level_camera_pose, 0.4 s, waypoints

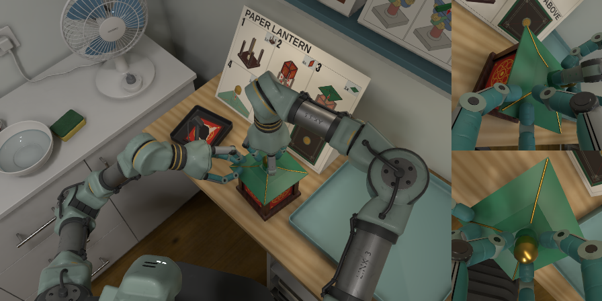R 33 871 548, 1 100 0, 91 0 -41, 33, tips 0 -24 146, 21 13 146, -21 12 146. L -43 895 559, 84 52 18, 51 -86 10, 14, tips 0 15 146, 13 -8 146, -13 -8 147. Base. Camera 1033, -7 83 55, 100 8 0
R508718387501600500591500459033t500500500i500500500m500500500 L489724390584552518551414510014t500500500i500500500m500500500 B500500500

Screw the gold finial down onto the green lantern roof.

R508718387501600500574499567033i499500500 L489725390583553518551415511024i501499501m497482503
